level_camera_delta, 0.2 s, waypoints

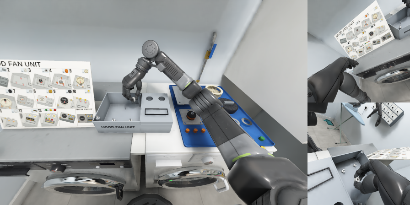R -82 325 387, 0 100 -1, -84 0 -54, 7, tips 15 36 125, 24 58 126, 6 59 125, -10 42 58, -22 41 52. L -488 240 24, 0 100 0, 25 0 -97, 96, tips 15 12 123, 21 -106 124, 4 -106 125, -13 -107 122, -28 -104 102. Base. Head -20 35. Camera 444, 3 67 74, 100 -5 0

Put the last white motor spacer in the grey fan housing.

R442534527501501501493t503508498i499495499m500497499r500500500l500500500 L500500500501499500500 B500500500 E503500
